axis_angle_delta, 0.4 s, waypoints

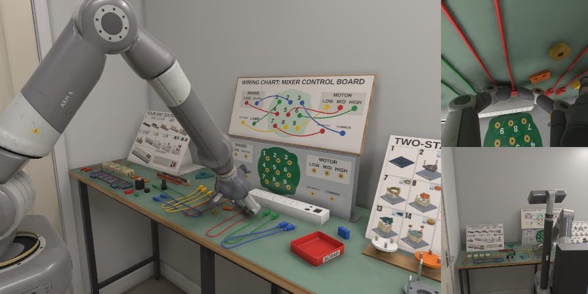R 693 -34 11, 55 14 -83, -1 99 15, 11, tips 0 -18 157, 30 125 156, 0 16 160, -30 125 156. Base. Camera 47 -651 416, 65 73 -22, 75 -66 -1

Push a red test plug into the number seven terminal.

position: 0.0 0.0 0.0; rotation: 0.83 0.05 0.55 0.1; gripper: 0.0; thumb: 0.0 0.3 0.0; index: 0.0 0.0 0.0; middle: 0.0 -0.6 0.0; ring: 0.0 0.0 0.0
